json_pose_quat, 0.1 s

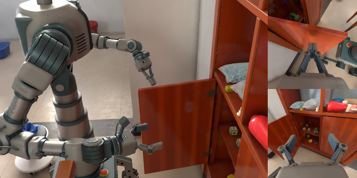R 335 -272 805, 93 34 -15, 34 -94 -2, 96. L 393 183 745, 34 -69 -64, -93 -35 -11, 0. Base. Camera 256 -963 1433, 3 85 -53, 99 -8 -8
{"right": {"position": [0.335, -0.272, 0.805], "rotation": [0.120, -0.747, -0.126, -0.642], "gripper": 0.096}, "left": {"position": [0.393, 0.183, 0.745], "rotation": [0.201, 0.731, -0.533, 0.376], "gripper": 0.000}, "base": [0.000, 0.000, 0.000]}

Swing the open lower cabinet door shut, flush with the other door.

{"left": {"position": [0.394, 0.173, 0.726], "rotation": [0.167, 0.756, -0.543, 0.325]}}
